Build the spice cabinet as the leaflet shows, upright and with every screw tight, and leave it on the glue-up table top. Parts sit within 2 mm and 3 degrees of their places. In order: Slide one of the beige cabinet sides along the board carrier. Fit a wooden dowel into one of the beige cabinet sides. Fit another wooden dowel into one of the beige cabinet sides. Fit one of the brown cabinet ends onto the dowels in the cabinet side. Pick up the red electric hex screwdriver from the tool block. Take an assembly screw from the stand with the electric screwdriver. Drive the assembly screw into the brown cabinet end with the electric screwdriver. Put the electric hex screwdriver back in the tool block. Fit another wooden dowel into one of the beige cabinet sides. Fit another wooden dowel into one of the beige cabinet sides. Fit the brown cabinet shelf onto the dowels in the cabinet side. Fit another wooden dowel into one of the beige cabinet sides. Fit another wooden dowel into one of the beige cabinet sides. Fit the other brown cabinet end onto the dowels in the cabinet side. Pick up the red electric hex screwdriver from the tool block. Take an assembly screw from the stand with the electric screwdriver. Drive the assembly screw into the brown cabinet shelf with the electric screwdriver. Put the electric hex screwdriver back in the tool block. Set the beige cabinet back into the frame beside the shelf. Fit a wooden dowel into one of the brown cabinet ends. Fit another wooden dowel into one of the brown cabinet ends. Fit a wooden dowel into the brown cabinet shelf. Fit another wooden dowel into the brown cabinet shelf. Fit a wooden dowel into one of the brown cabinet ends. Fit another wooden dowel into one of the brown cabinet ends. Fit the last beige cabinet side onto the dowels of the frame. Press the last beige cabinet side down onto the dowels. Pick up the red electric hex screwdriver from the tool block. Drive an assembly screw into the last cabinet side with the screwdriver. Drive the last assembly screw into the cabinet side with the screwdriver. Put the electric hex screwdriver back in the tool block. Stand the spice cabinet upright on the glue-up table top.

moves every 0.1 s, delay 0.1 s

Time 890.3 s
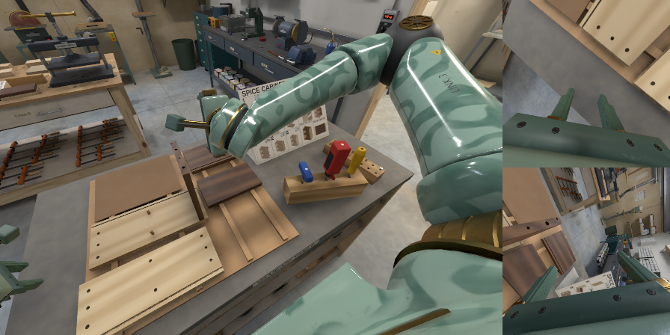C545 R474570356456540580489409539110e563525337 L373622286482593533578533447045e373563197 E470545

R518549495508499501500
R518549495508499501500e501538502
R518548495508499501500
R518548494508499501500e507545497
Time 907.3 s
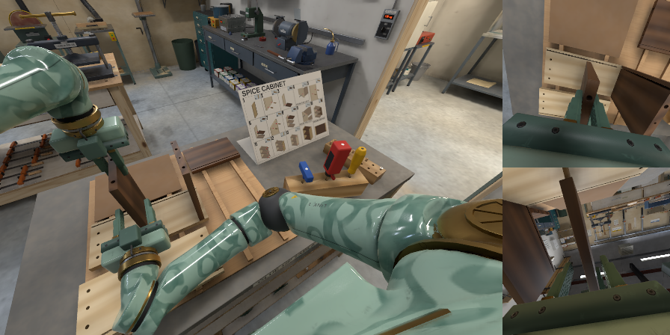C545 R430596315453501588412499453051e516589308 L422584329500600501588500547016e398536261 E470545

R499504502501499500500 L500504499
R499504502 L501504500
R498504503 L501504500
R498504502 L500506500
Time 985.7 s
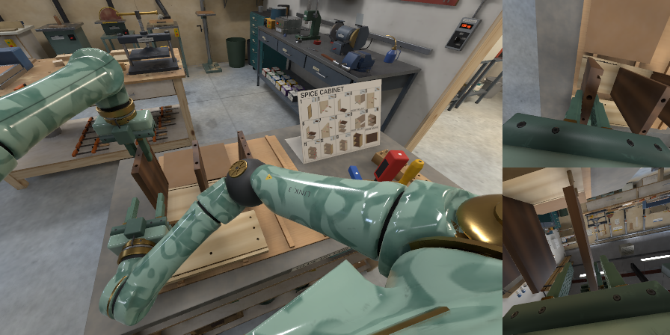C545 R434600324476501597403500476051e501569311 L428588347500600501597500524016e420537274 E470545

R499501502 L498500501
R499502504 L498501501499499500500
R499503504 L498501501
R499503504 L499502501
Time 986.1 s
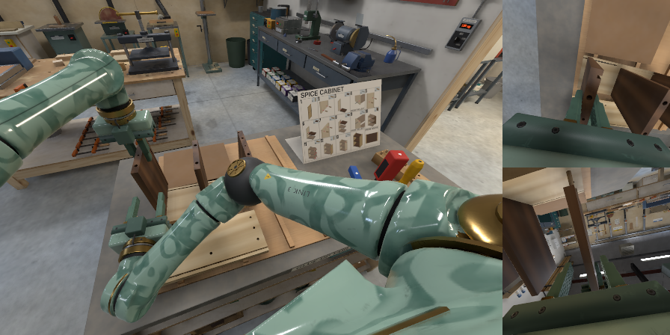C545 R433601326476501597403500476051e500568311 L427589348500600500597500525016e422537275 E470545

R498502504 L499502500
R498502504500499500500 L499502500499500500500
R499502504 L499502500
R500502505 L501502500
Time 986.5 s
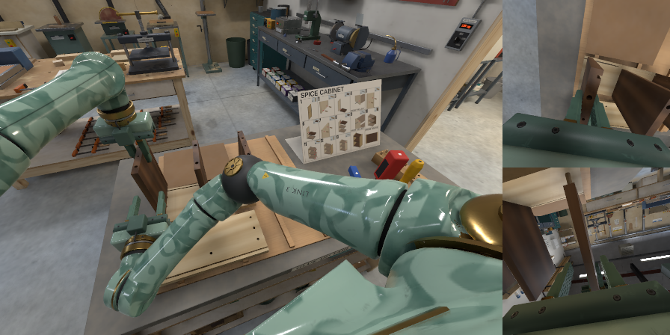C545 R433602328475501597403500475051e499567311 L426591348500600500597500525016e424538276 E470545

R499503504 L501502499
R498503504 L500503499
R498502504 L500503499
R499502504e500502501 L501504499
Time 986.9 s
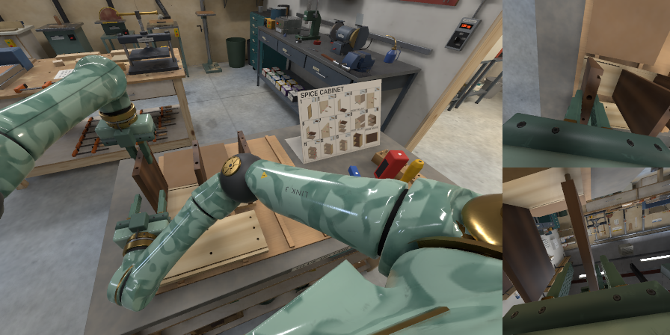C545 R432604330475501597403500475051e498566311 L426592348500600500597500525016e424538276 E470545

R499503504501499500500e501504501 L501505499
R499503504e501503501 L500506500
R498502505e500501500 L500507500
R498503505e500501500 L500509499
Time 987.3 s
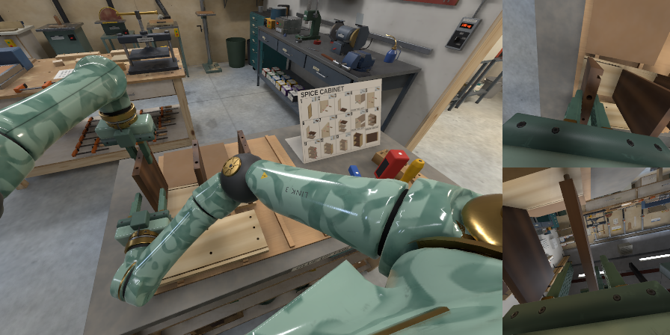C545 R431604332474500597403500474051e498566311 L426592348499600500597501525016e424538276 E470545

R498503505e500501500 L500510499e497502499
R498503504e501501500 L500511500
R498503505e501501500 L501512500
R498503505e501501500 L501513500
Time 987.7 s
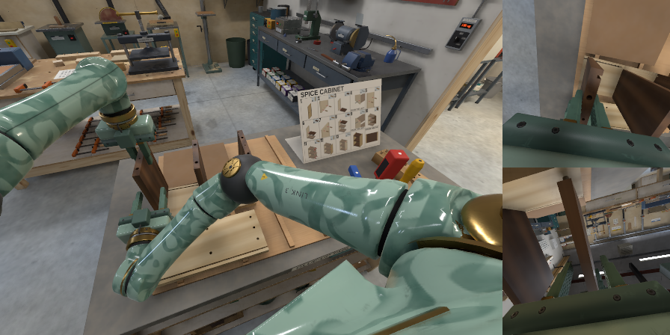C545 R430606334474500597403500474051e498567311 L426592348499600500597501525016e424538276 E470545

R498503505e501501500 L500515500
R498503505500499499500e501501500 L500516500
R500500500500500500500 L500500500
hold
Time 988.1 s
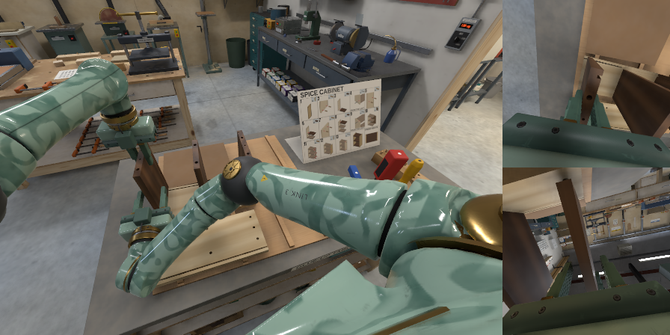C545 R430607335474500597403500474051e499568310 L426593348499600500597501525016e424538276 E470545

R500498499500500500500
hold
hold
hold
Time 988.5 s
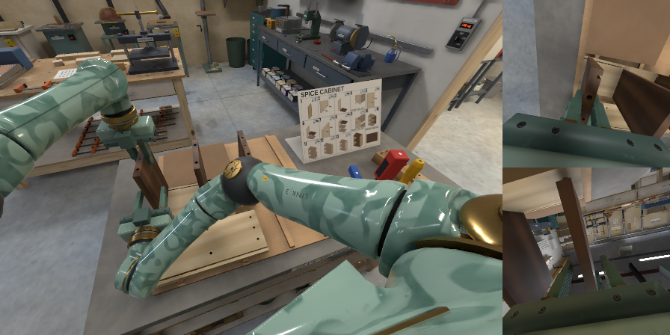C545 R430606335474500597403500474051e499568310 L426593348500600500597501525016e424538276 E470545

R497500508
R493500518500501500500e498498500 L501500499
R492499523e500500501
R494499522e502501502
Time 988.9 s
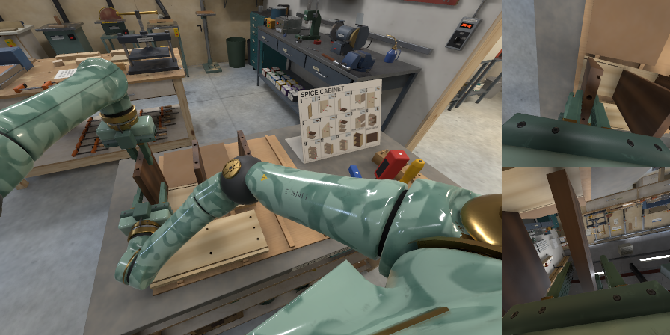C545 R428606341475500597403500475051e499567310 L427592348499600500597501525016e424538276 E470545

R497499515e502500502
hold
hold
R500500499500500500460
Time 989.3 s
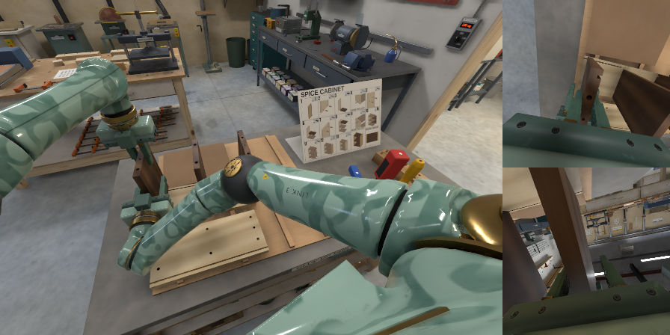C545 R427606345475500597403501475051e499567311 L427592348499600500597501525016e424538276 E470545

R501500499500500500460
R501500499500500500460
R500499500500500500483
hold
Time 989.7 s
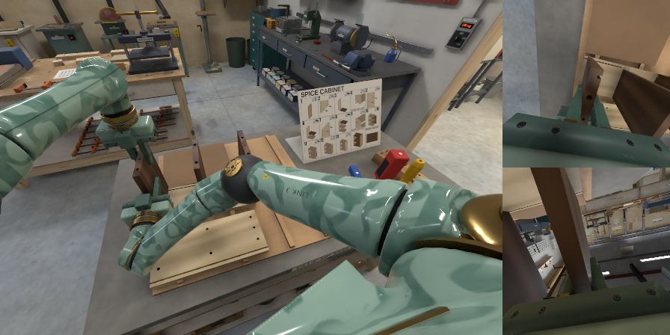C545 R427606345475500597403500475016e499567311 L426592348500600500597501525016e424538276 E470545

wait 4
R500501499 L501501499
R500503499 L501503499
R500506499e501508497 L501506499
R500508500e502511496 L501508500
R500511500e502511495 L501510500
